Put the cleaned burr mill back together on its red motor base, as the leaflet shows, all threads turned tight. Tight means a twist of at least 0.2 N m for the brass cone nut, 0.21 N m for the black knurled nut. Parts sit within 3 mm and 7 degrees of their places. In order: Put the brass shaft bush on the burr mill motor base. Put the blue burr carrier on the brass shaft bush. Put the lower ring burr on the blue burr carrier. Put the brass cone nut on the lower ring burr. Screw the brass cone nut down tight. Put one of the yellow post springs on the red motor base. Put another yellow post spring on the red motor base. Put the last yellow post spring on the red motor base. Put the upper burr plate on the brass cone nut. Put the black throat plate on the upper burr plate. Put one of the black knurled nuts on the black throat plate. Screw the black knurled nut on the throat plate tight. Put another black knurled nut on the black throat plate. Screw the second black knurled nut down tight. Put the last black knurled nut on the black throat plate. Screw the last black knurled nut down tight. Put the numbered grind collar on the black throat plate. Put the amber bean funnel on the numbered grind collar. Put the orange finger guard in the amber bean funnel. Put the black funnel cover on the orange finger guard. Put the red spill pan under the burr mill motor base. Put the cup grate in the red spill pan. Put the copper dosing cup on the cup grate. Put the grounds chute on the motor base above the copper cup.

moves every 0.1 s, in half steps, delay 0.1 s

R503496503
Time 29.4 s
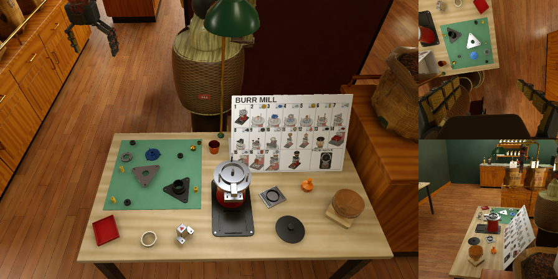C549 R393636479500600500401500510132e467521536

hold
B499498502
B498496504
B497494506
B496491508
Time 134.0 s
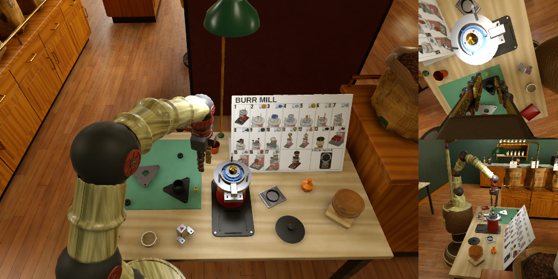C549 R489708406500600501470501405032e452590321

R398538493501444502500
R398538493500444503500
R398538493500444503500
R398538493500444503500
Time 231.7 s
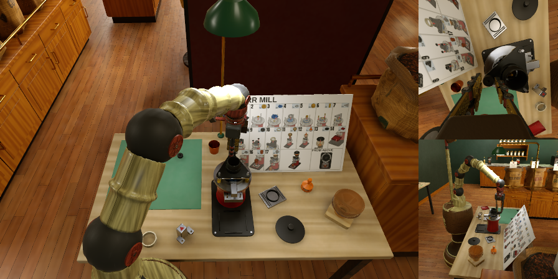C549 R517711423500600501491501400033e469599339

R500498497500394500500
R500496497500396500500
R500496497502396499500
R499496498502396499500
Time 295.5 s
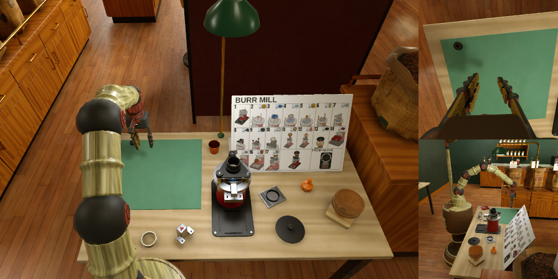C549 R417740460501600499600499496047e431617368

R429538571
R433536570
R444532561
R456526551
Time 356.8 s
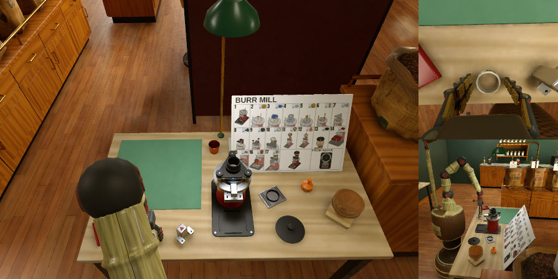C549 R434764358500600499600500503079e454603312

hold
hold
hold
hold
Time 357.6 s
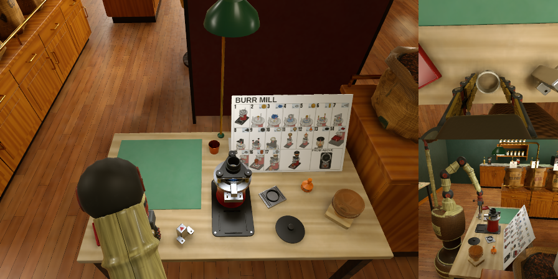C549 R434764358500600499600500503058e454603312

R526438513
R545424523
R559416534500502500500
R568418540
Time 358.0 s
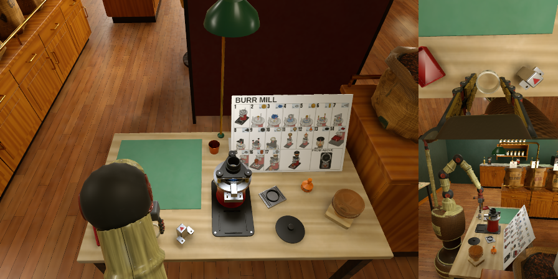C549 R439752361499600500600501503058e460598305

R574422543
R576426546
R579428546
R579428546
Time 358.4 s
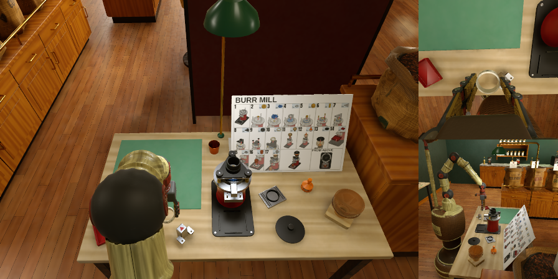C549 R455736370498600500600502502058e467592298

R579428546
R579428546499502496500
R579428546
R579428546
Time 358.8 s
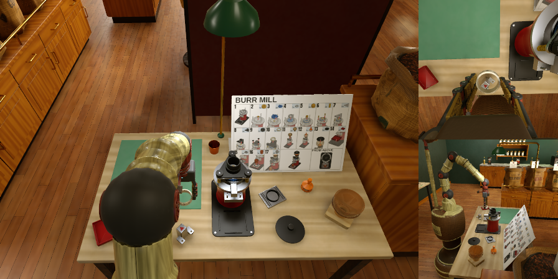C549 R473719381499600499600501502058e472590297

R581428545
R581428545
R582432547
R583438548
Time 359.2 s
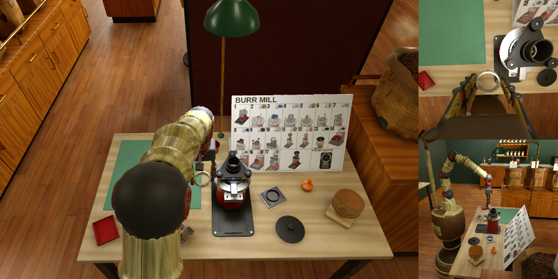C549 R488706390499600499600501502058e476589299

R587452550500502500500
R587466550
R578482545
R565496535
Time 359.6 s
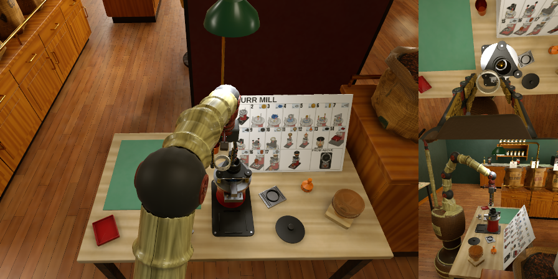C549 R506696400499600499600501501058e482590307

R545506523
R530510514
R516508507
R507508502
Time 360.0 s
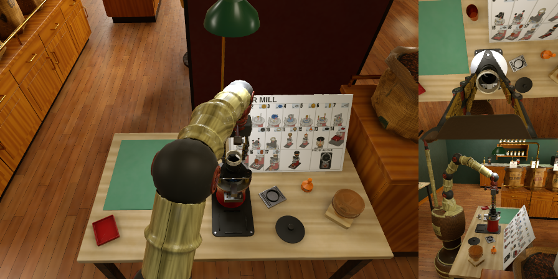C549 R517697407499600499600501501058e486593313

R504502499
hold
R500496497
hold
hold
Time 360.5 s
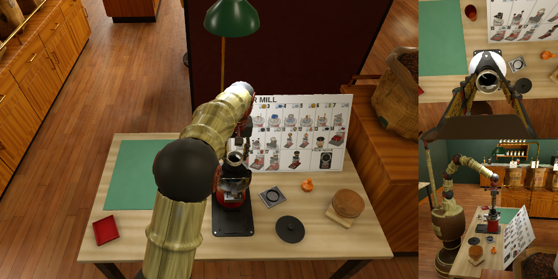C549 R518698407500600499600500501058e487594314

hold
R500498497
R499500498502500499500
R499504498
R499506498
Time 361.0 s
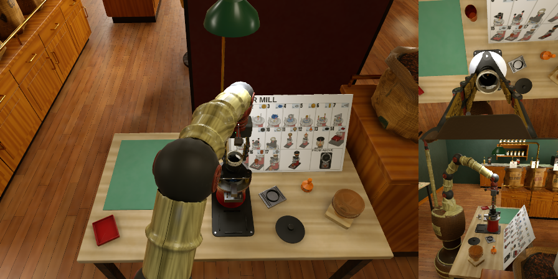C549 R518699407500600499600500501058e487594314

R500508497
R502506499
R500506497
R500506497
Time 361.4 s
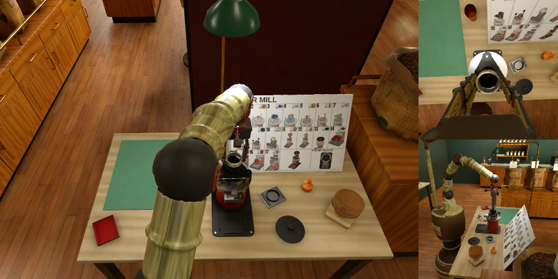C549 R517701408500600500600500501058e487594315

R500508497
R500508497
R500508497
R500506497
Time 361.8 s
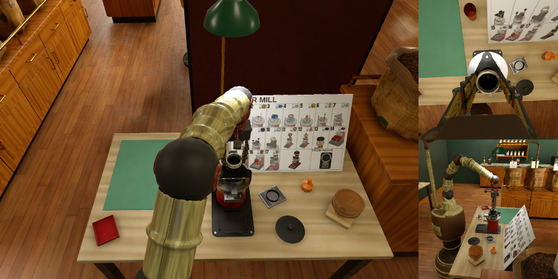C549 R517703408500600500600500501058e487595316

R500506497
R502508496
R502508496
R500506497
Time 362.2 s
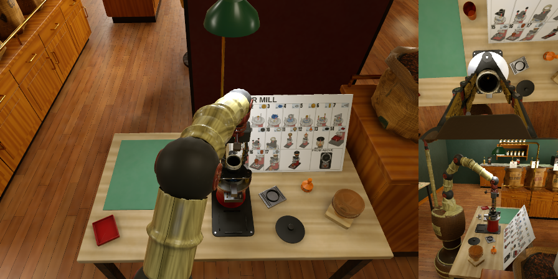C549 R517705408500600500600500501058e487595316

R500506497
R500508497
R500506497
hold
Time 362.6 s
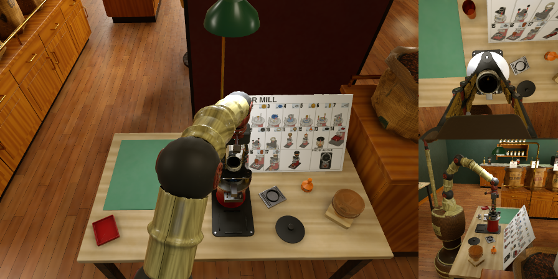C549 R517707408500600500600500501058e487596317

hold
R500498497
hold
hold
hold
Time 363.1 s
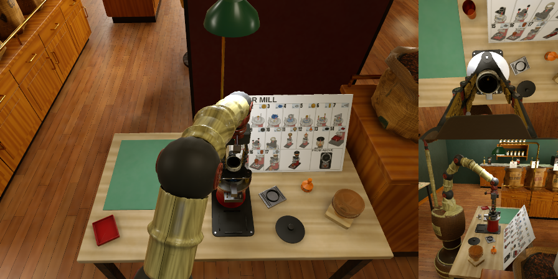C549 R517707408500600500600500501058e487596317

R500496497
hold
hold
hold
R500496497500500500511
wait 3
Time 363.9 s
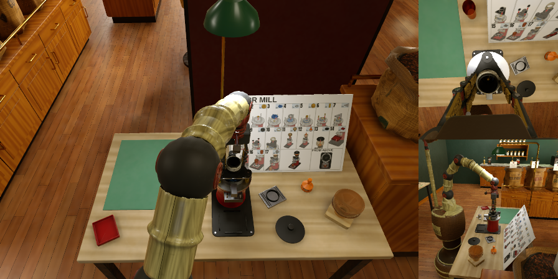C549 R517707408500600499600500501059e487596317

hold
hold
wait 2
R502484496
R505468496
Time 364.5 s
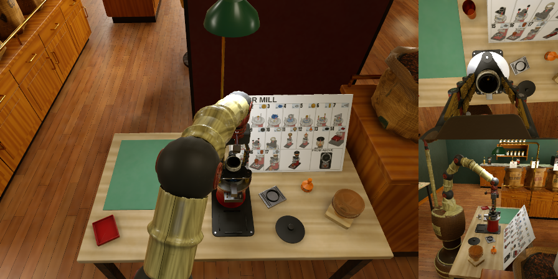C549 R517707408500600499600500501069e487596317

R515454496
R529452492501500502540
R558464486500500500540
R583482481500500500540
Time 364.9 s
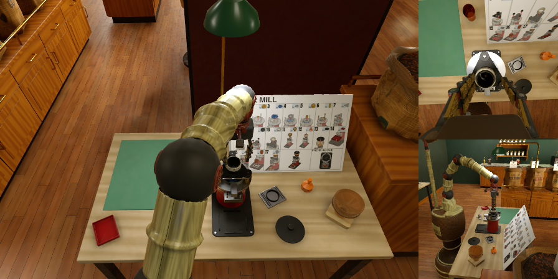C549 R520700407500600500600500501069e488594315

R600500477500500500540
R608510477500500500540
R608520477500500500540
R605530476500500497540
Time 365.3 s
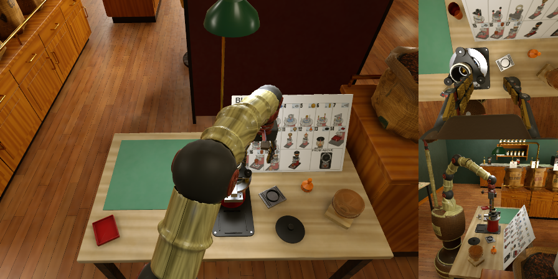C549 R540699403499600500600501501081e495596315

R605536476500500497540
R605538476500500497533
R605538476
R603538478
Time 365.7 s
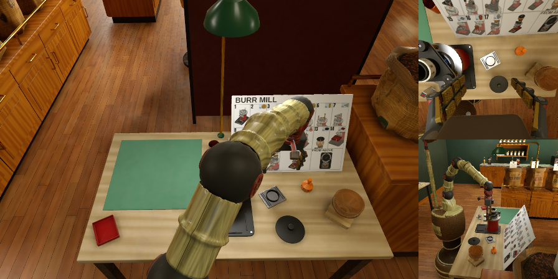C549 R560705399499600500600501501112e506601319

R603538478
R603538478
R602538479
R602538479
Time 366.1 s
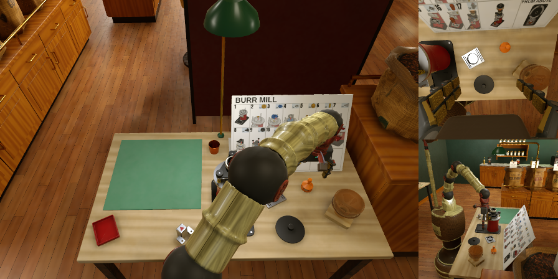C549 R582714394499600500600501501131e519609322

R602538479
R602538479
R600538480
R593536481
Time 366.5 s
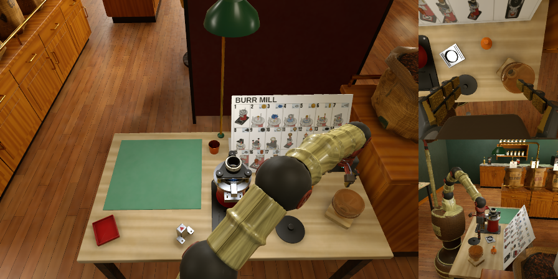C549 R604723390499600500600501501131e533620324

R580530484
R565522488
R545516492
R531510493
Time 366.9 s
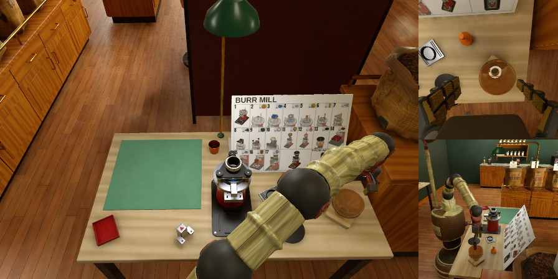C549 R625731386499600500600501501131e545631325

R517504496
R509500498
R502500499
hold
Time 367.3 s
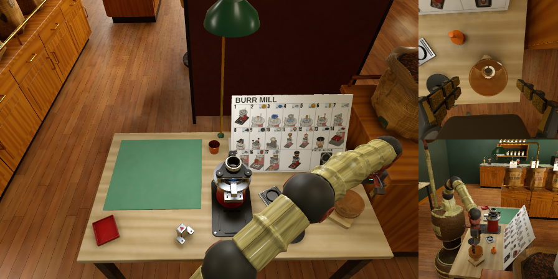C549 R630733385500600500600500501131e549635325

hold
hold
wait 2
R493496501
hold
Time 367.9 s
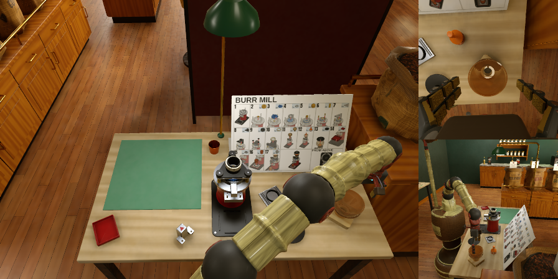C549 R631733385500600500600500501131e549635325

hold
R497496500
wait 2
R496506498
R497520497
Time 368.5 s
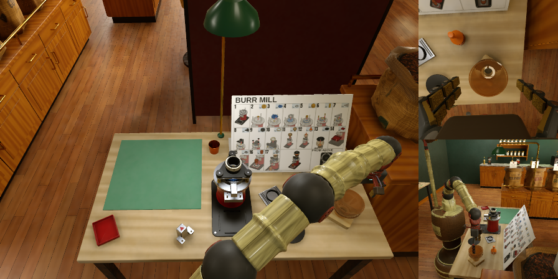C549 R630733385500600500600500501131e548635325

R497536497
R499542498
R497538500
R497526500500500500500
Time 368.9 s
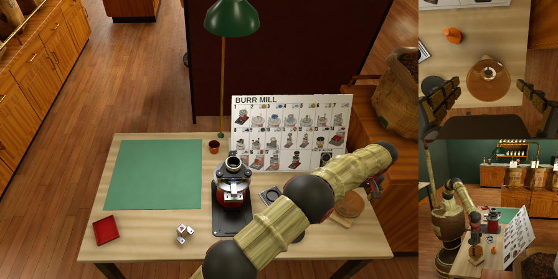C549 R630740385500600500600500501131e550638326

R496514498
R496506498
R497502500
hold
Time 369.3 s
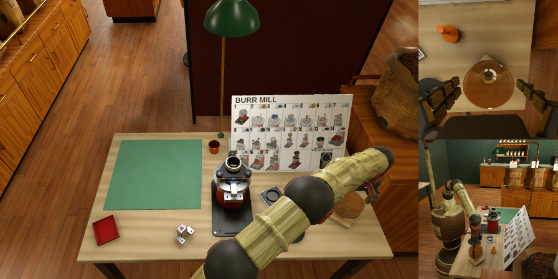C549 R630745385500600500600500501131e550640327

R497496500500500500468
hold
hold
hold
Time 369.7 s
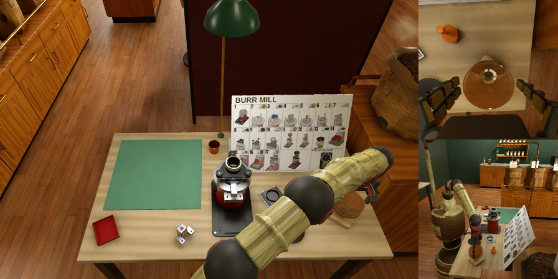C549 R630745385500600500600500501131e550640327

hold
hold
hold
hold
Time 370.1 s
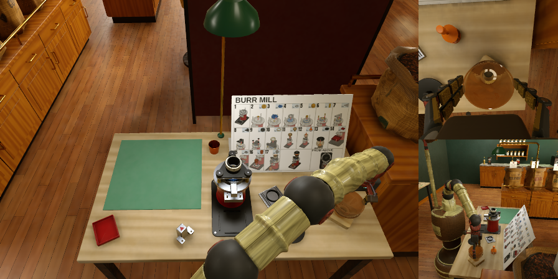C549 R630745385500600500600500501113e550640327

hold
hold
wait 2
R499480498
R496462498
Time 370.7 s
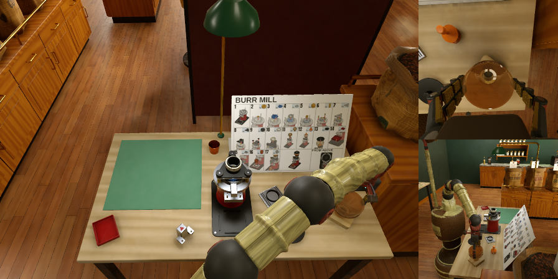C549 R630745385500600500600500501111e550640327

R488438502
R474428503
R448426509
R423434514
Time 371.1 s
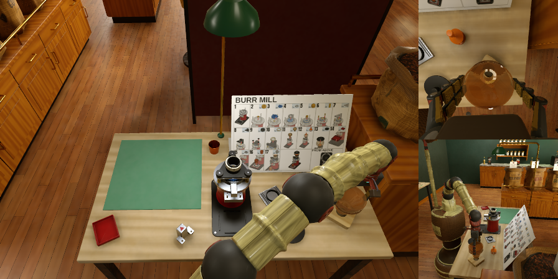C549 R628735385500600500600500501111e547634325

R409438518
R404440519
R404438519
R403438517
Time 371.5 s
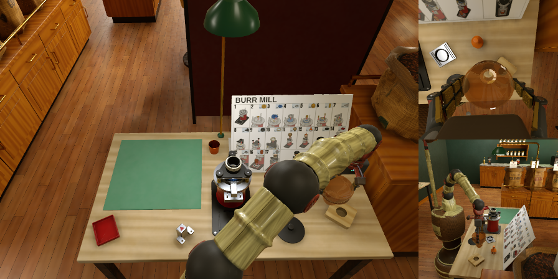C549 R613724388501600500600499501111e535620324

R401440518
R401440518
R404438519
R404438519
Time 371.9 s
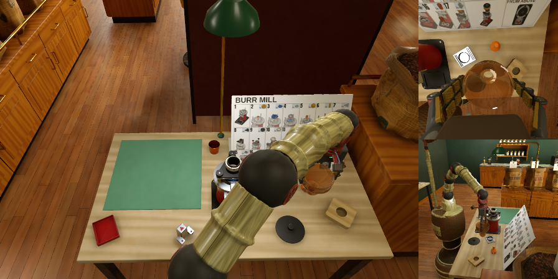C549 R590710393501600500600499501111e521609321

R404438519
R403440520
R404440519
R403438517
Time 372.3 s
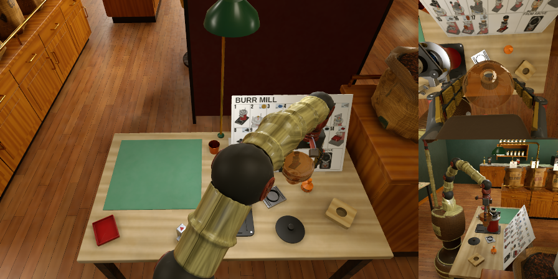C549 R570698397501600500600499501111e508600317

R404438519
R404438519
R406440518
R406442518
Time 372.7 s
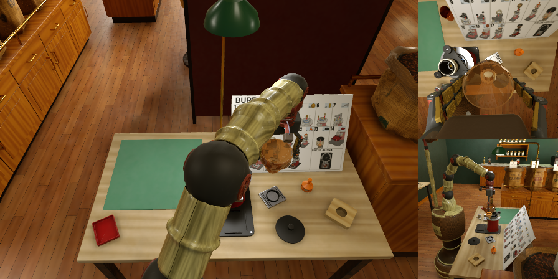C549 R550686401501600500600499501111e497595313

R404454519
R404468519
R415482516
R431494510
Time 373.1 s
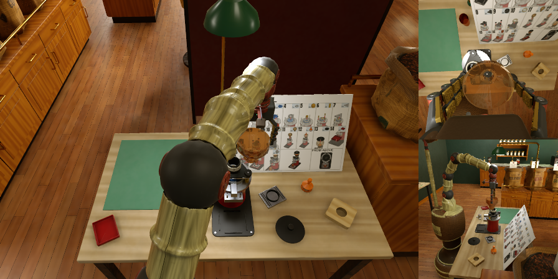C549 R529677406501600500600499501111e489591311

R453504505
R471508503
R484508503
R492506499
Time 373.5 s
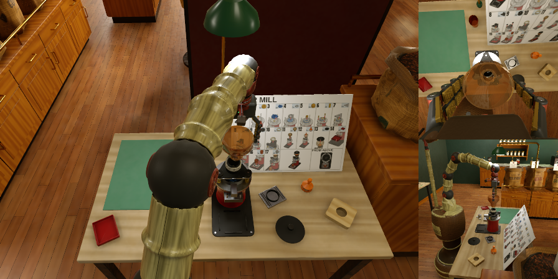C549 R518677408500600499600500501111e485591310

hold
hold
R500496497
hold
